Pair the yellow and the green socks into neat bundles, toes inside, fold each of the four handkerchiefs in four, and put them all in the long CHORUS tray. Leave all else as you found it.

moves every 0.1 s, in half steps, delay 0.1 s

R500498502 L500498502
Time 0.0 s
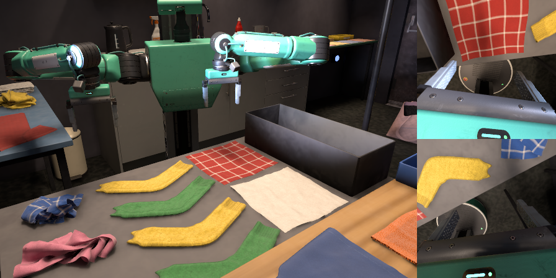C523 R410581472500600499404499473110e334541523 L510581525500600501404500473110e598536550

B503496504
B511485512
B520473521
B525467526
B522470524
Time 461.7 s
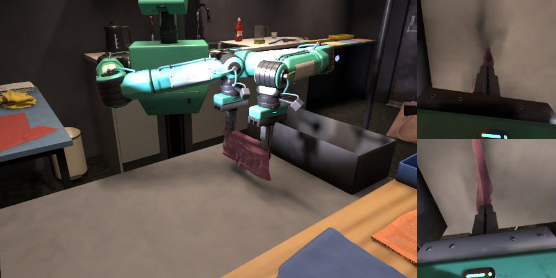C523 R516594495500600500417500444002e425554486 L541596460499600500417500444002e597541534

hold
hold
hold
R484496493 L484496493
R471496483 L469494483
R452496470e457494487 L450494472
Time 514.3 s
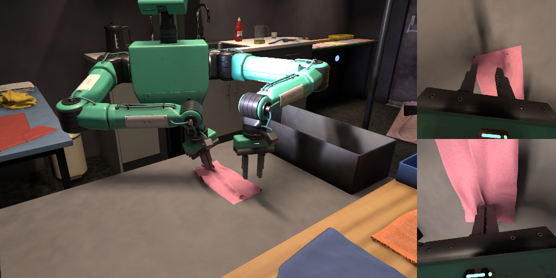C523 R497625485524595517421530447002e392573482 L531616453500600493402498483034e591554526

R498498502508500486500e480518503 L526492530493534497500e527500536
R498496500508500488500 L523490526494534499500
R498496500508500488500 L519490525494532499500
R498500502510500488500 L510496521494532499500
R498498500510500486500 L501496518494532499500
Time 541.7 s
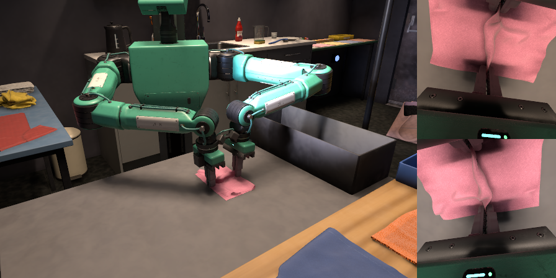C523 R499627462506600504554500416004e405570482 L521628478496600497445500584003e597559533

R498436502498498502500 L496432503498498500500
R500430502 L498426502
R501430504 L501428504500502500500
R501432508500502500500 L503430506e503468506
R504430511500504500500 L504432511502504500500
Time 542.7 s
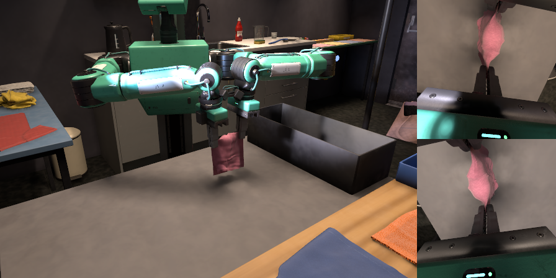C523 R501593467504600503550500414004e408553482 L524595482495600497450500587003e600547538

R516446542500512500500 L520446535500510500500
R519450547500510500500 L523450539500510500500
R519452549500510500500 L523452541500512498500
R519454549500510500500 L525454540500510498500
R517456552500510500500 L526456542500510500500
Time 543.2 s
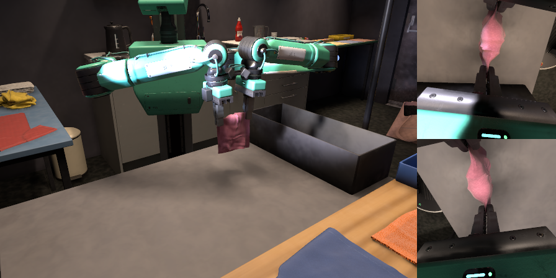C523 R506580478505600502542500409004e412545483 L530581490495600497459500591003e605542546

R520458553500510500500 L526458544502510500500
R520462555500510500500 L526462546502512500500
R522466557500512500500e531470513 L526466546500512500500
R523468559500514500500 L527468548500512500500
R521472561500514500500 L527472550500514498500
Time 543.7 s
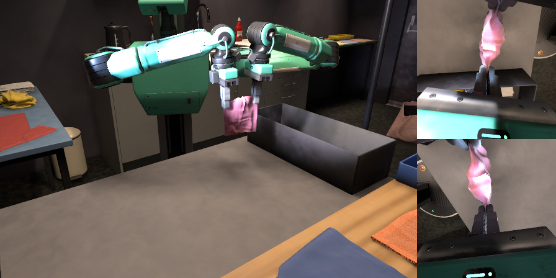C523 R512570491505600501532500405004e419539486 L538572501495600498468500595003e610541557

R521474561500514500500e529464517 L527474550500514498500
R521476563500514500500e528450521 L527476550500514500500
R523478563500514500500e528458521 L527478548500514500500
R520484557502512500500 L524484546502514500500
R517488550502512500500 L521488539502512500500
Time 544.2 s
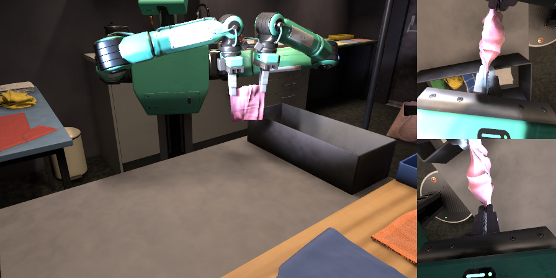C523 R520564509505600501519500402004e427528491 L546565515495600499481500598003e615543572

R511492539500510500500 L515492530500510500500
R507496529500506500500 L510496521500506498500
L502498514
R499498506
hold
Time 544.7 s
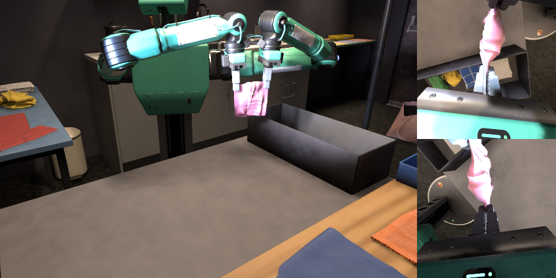C523 R522564514505600501514500401004e430527493 L549565519495600499486500599003e616544576

hold
hold
hold
hold
hold
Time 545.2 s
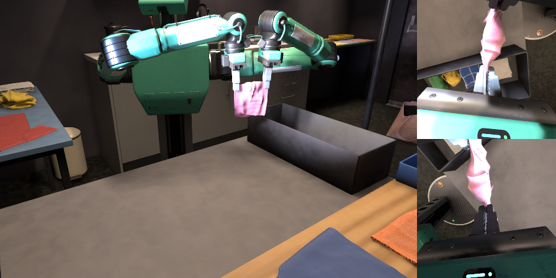C523 R522563515505600501514500401004e430527493 L549565519495600499486500599003e616544576

hold
hold
hold
hold
hold
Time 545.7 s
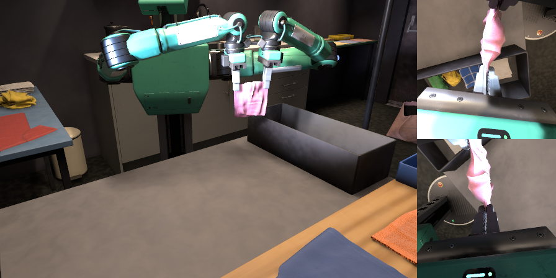C523 R522563515505600501514500401004e430527493 L549565519495600499486500599003e616544576

hold
hold
hold
hold
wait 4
B501500505
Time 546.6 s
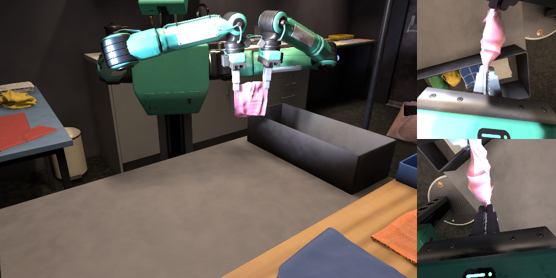C523 R522563515505600501514500401004e430527493 L549565519495600499486500599003e616544576

B504499517
B508497533
B512496548
B515495561
B517494569
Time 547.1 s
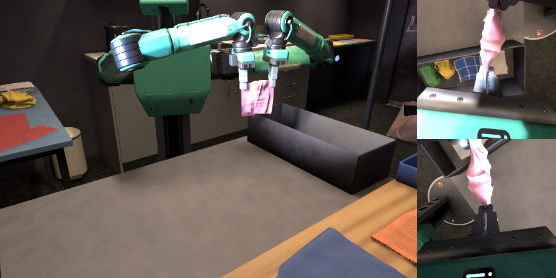C523 R530563518505600502525500403004e439527488 L556565526495600499476500597003e617544587

B518494574
B518494574
R496498501 B517495571
B515495564
B513496554
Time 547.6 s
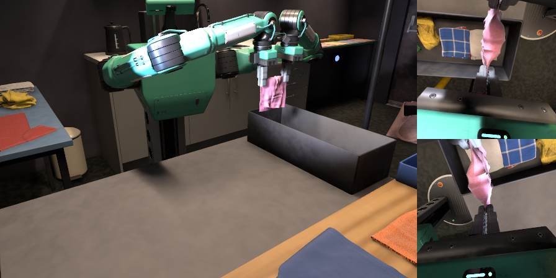C523 R549564531504600503549500413004e468527479 L572565546495600498452500588003e615544620

B509497540
B505498523
hold
hold
hold
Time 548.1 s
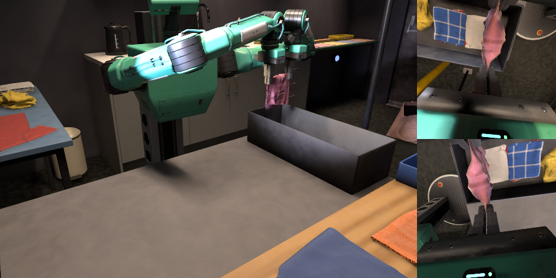C523 R555563538504600503557500418004e483527477 L576565554496600497443500582003e611544635

hold
hold
hold
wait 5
R497506507 L497506507
R499514514 L499516514
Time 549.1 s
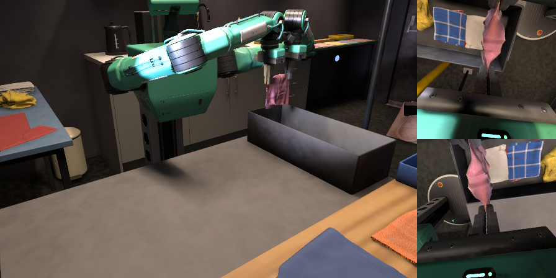C523 R555564538504600503557500418004e483527477 L576565554496600497443500582003e611545635

R498526523500502502500 L500528520502502500500
R498534523502502502500 L502534520502502502500
R497540517 L499540514
R496542511502500502500 L496542511502500502500
R495542507502500502500 L495544507502500502500
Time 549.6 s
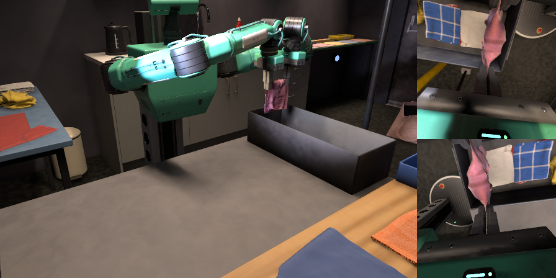C523 R555571542503600504556502417004e485531478 L577572558495600498444498583003e609548641

R495544505504500501500 L496544503502500502500
R494544503 L496544503502500502500
R494544503502500502500e501524494 L494544503504500501500
R493544507505500503500e504524497 L495544507507500503500
R492544510509500506500 L493542507507500505500
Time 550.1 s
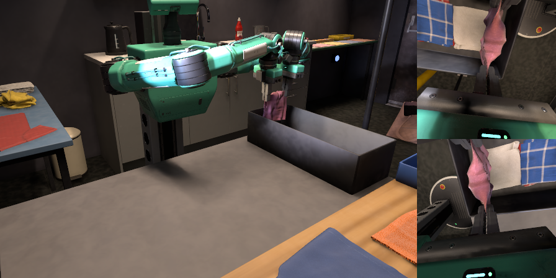C523 R554583543502600507556504417004e486538477 L576584559493600501444495583003e609551644

R490544512509500506500 L492542512509502506500
R490542512509500506500 L490542512509502506500
R490542510512500508500 L490542510512500508500
R495542505514500508500 L495540505512500508500
R503538491512498508500 L505536491512500508500
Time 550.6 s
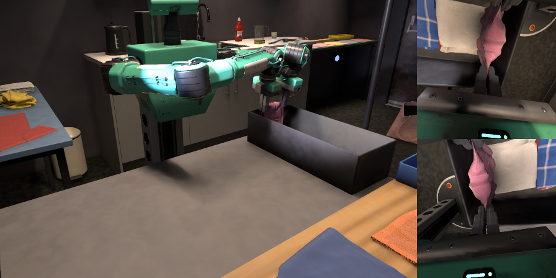C523 R553595546496599515556515418004e486547475 L574596562487599510445485582003e609554644

R511530480512498508500 L511532480511500506500
R516526473509500506500 L516526473511500506500
R517524473509500506500 L517524473509502506500e511500461
R517524473509500505500 L517524473507502507500e511500461
R517528473507500505500 L517526473507500505500e510500464
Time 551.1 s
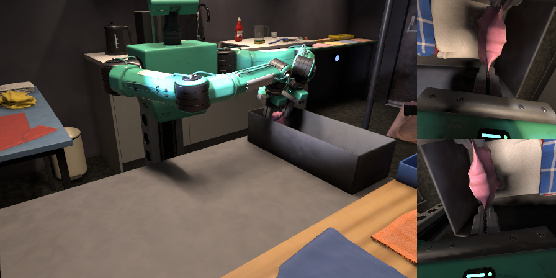C523 R556603541489596525555527421004e486556474 L578605557481596520447473581003e611555636

R516530473505500503500 L516528473507500503500
R516530475505500503500 L516528473505500503500
R516528475504500501500 L516530473
R516530475502500502500 L516530475502500502500
R516532475e503516508 L516530475
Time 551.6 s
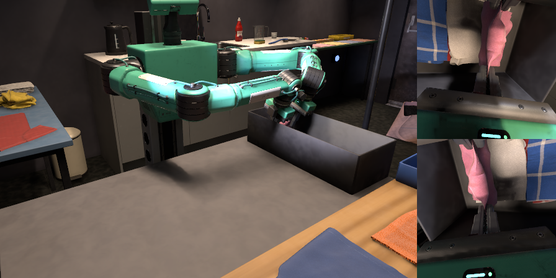C523 R561611534485594530554533423004e486563475 L583613550477594525449467579003e614556627

R516532475500500500500e503514508 L516532475
R514528475e505510507 L514526475
R512520478 L514520477
R511510482 L513510479
R508504486 L508504486
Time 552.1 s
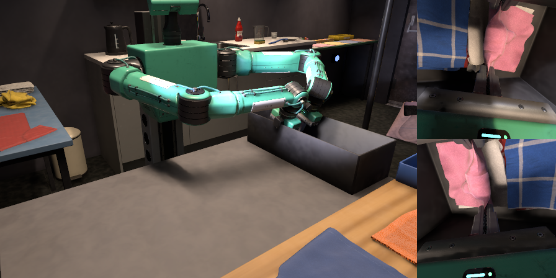C523 R565619527485594531554534423004e487566476 L587620543477594526449466579003e615558620

L503500493
R500498498 L500498498
hold
hold
R498498500500500500518 L498498500500500500519
hold
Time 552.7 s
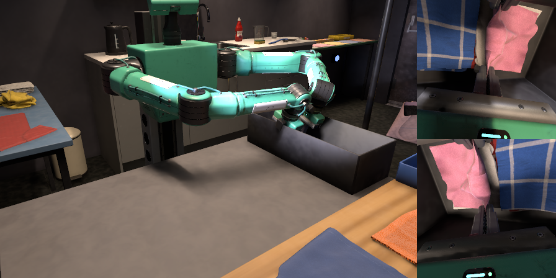C523 R566620525485594531554534423004e487566476 L588621542477594526449466579003e615558619

hold
R496498501
hold
hold
hold
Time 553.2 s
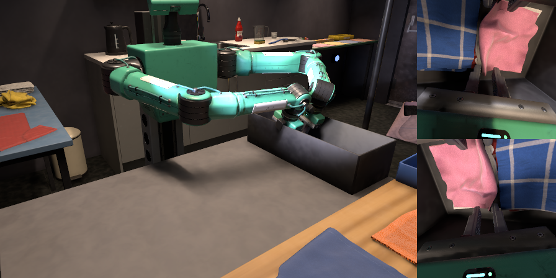C523 R566620525485594531554534423022e487566476 L588621542477594526449466579022e615559619

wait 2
R503486493 L501484494
R510472486500500498500 L506470487500500498500
R509454484495500495500 L505452485495500495500
R506442489490500492500 L504442489490500492500
R503434493486500490500e502448498 L501432494486500490500
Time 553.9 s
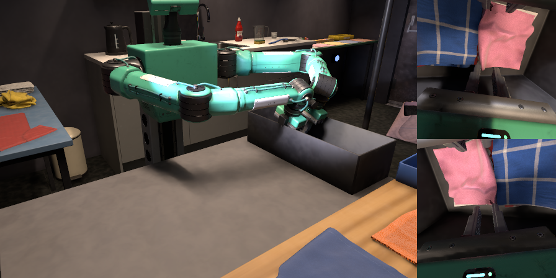C523 R568613523487595529554531422022e487564476 L590615539479595524448469580022e615557618

R500432498486500490500 L500432498486498490500
R498432498486500488500 L498432500484498491500
R498432498484502489500 L498432500484498489500
R496432501484502491500 L496432503486500488500e496476521
R494432503486500490500 L496432503486500490500
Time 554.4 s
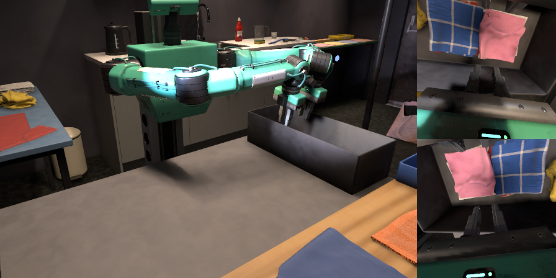C523 R569596522496599516556515418022e486550475 L590598538487599510445485582022e614553623

R496432503488500492500e495448505 L496432503488500492500
R496432503488500492500 L494432503488500492500
R496438503491500494500 L494438503491500494500
R494448503493500493500 L495446505493498495500
R496460501495502495500 L496458503495498497500
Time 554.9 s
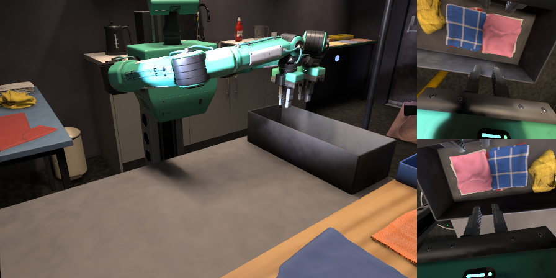C523 R568580523503600506557503418022e485537476 L590581539494600500445497583022e613548627

R496472501495502497500 L496470503495500497500
R498484500 L496484501
hold
hold
R496498501
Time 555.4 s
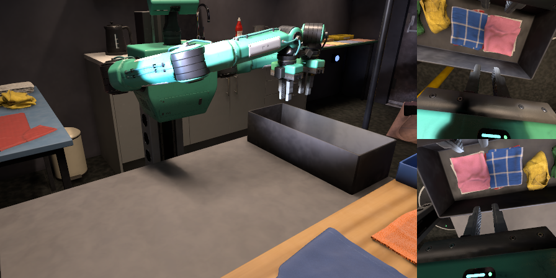C523 R568575523505600503556500417022e485534477 L589576539496600497444500583022e613546627

R494496501500500500538 L498498498500500500508
R483494493 L506498487
R469492485 L515500469502500498500
R453490474500500502500 L522502449503500495500
R442486470498500502500e461490462 L527506436503500495500
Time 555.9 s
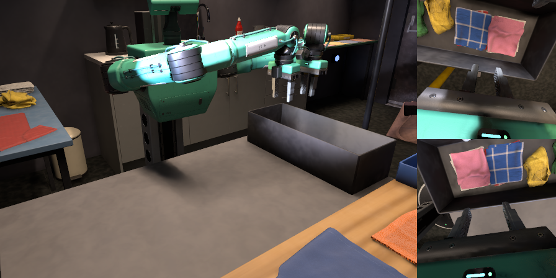C523 R564574521505600503556500417060e482533474 L592577535497600498444500583030e614546624

R434486469e454488459 L529508432503500495500
R432486471498500502500e452492460 L529510432503500493500
R434488471e455500461 L524512431503500493500
R436488473e453496464 L522516429505500491500
R437490475500498502500 L518520430505500491500
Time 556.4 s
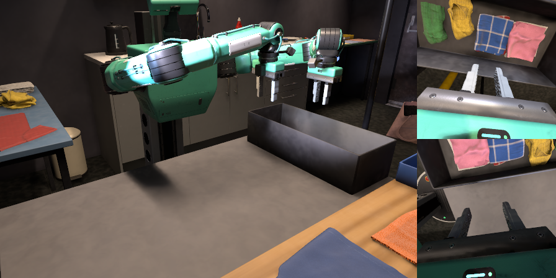C523 R546571512503600502556500417060e467531462 L600580515502600502444499583030e615544603

R437490477 L514522430505500491500
R437490477498500502500 L511528433506500489500e491496426
R433490475 L509536437506500489500
R428490474498500502500 L505546446506500489500
R429492476499500504500 L503554459506500489500
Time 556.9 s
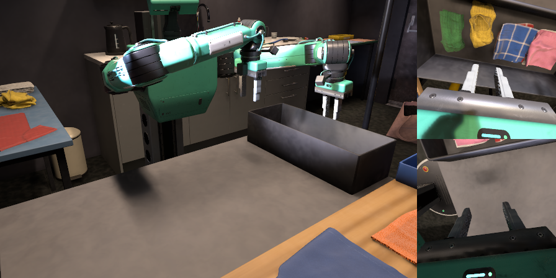C523 R531569507502600501556500417060e457530455 L603588500509599507444499583030e613543588

R440492480 L501556471504500489500
R451494484 L499552482503498491500
R464496490 L496542491503500493500
R477496494 L497530494503500495500
R487496498 L498514498
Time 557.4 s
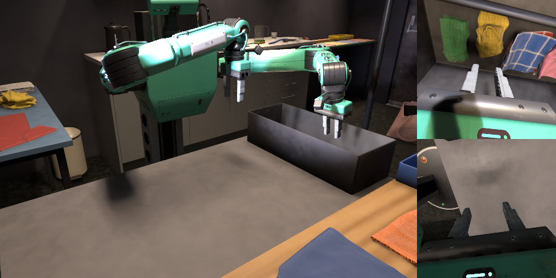C523 R519568502501600501556500417060e445531449 L603601494517598511444500583030e611548579

hold
hold
R498500500
hold
hold
L494510501500500500494e500502498
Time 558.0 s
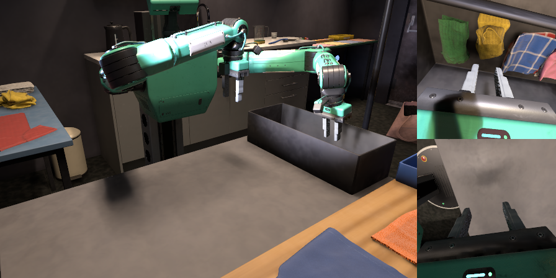C523 R518568502500600501556500417060e444531449 L603603493517598512444500583030e611549579

L492524501e499508496
L490540502e499514494
L488548500
L490546500
L492542501
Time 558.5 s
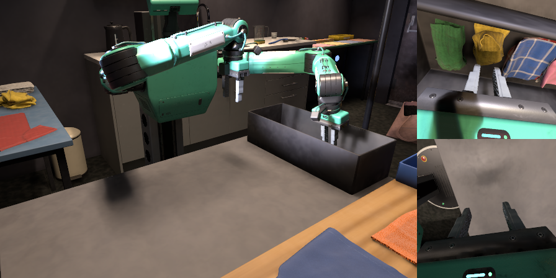C523 R518568502500600501556500417060e444531449 L602610494517598512444500583024e611551578

L496532503
L498522500
L498510500
hold
hold
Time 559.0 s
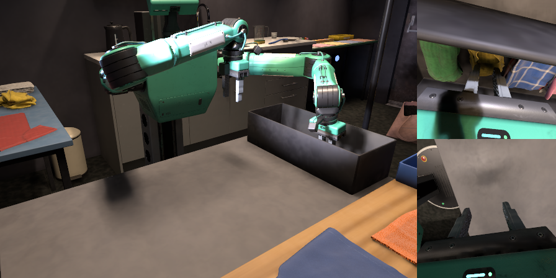C523 R518568502500600501556500417060e444531449 L601618494517598512444500583024e611555578

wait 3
L498500500
L498504500
L498508500
L498508500
L498508500
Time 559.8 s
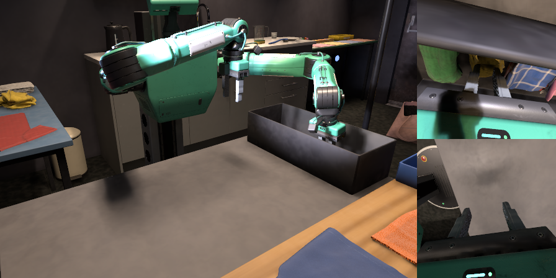C523 R518568502500600501556500417060e444531449 L601619494517598512444500583024e611556578

L498508500
L498510502
L498510502
L498510500
L498508500
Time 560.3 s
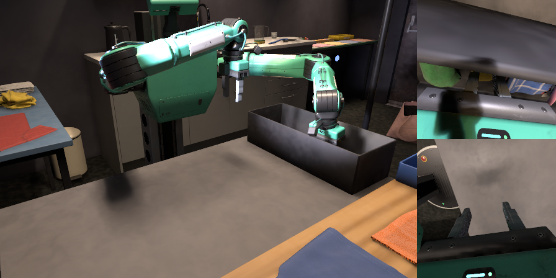C523 R518568502500600501556500417060e444531449 L601623494517598512444500583024e611557578

L498508500
L498508500
L498510500
L498496500
hold
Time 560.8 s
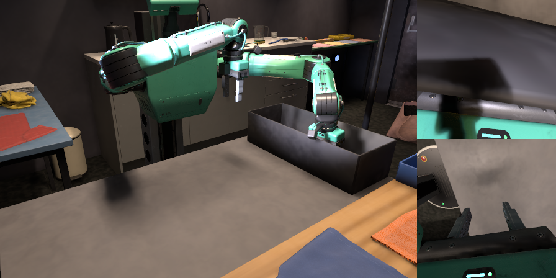C523 R518568502500600500556500417060e444531449 L601625494517598512444500583024e611558577

hold
L498500502
hold
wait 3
L501500504
L505500505
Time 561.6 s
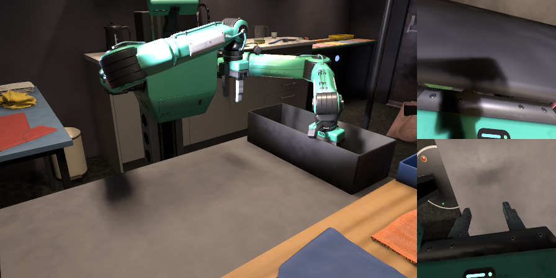C523 R518568502500600501556500417060e444531449 L601624494517598512444500583024e611558578

L510500508
L512498510
L512498510
L512498510
L512498510
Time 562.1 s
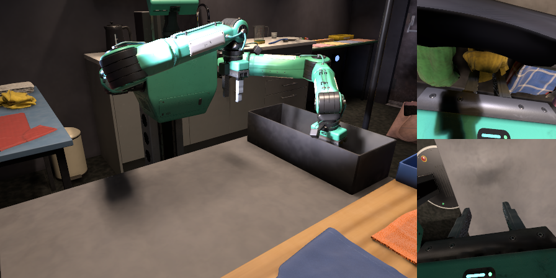C523 R518568502500600501556500417060e444531449 L604624496517598512444500583024e612558581

L512498510
L512498508
L510498508
L505498507
L503498506
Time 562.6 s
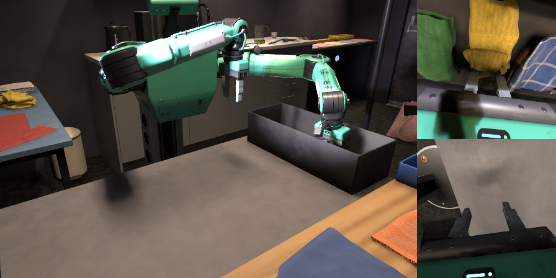C523 R518568502500600501556500417060e444531449 L607624498517598512444500583024e612558583

hold
hold
hold
hold
L498490500498500500500
L498482498496500503500
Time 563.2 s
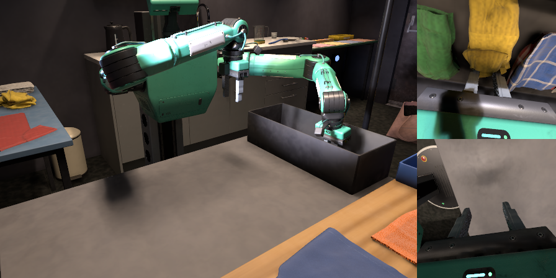C523 R518568502500600501556500417060e444531449 L608624498517598512444500583024e613558583

L498472498495500505500
L497466496493500507500
L495466497492502512500
L493472497490502514500
L496482499492500512500
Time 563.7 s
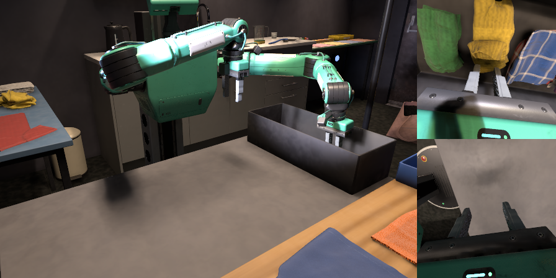C523 R518568502500600501556500417060e444531449 L608617498510599506445500583024e613557586

L496488499494500509500
hold
hold
hold
L493496497
L489496494
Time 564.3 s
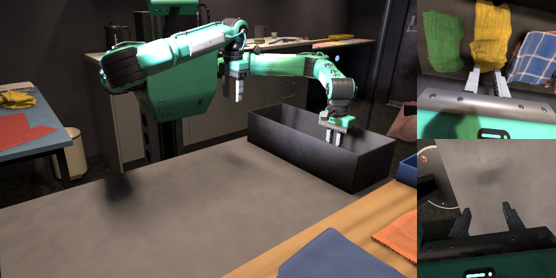C523 R518568502500600501556500417060e444531449 L607616497504600502445500583024e614557589

L484498491498500502500
L482500489e498498486
L481502487499498504500e497498484
L481502485499498504500
L484508489
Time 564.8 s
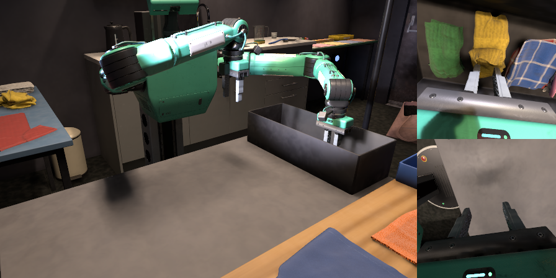C523 R518568502500600500556500417060e444531449 L604616495503600502444500583024e613557586

L486512490498500502500
L489516494496500503500
L489518494496500503500
L489516494497500505500
L486514492495500507500
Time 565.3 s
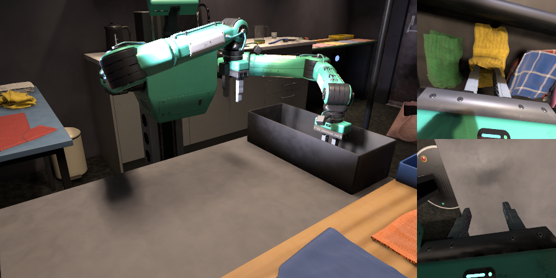C523 R518568502500600501556500417060e444531449 L601620492500600500444500583024e613559585

L484508491495500507500
L480502489495500507500
L477500486493500507500
L475500486492500510500
L478500488494500509500
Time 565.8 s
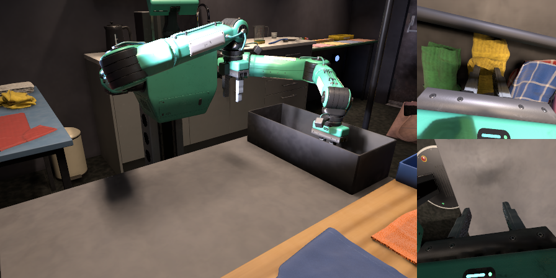C523 R518568502500600501556500417060e444531449 L597622489493600495444500583024e613562584

L482498489494500509500
L484500491495500507500
L489500496497500505500
L493498497
hold
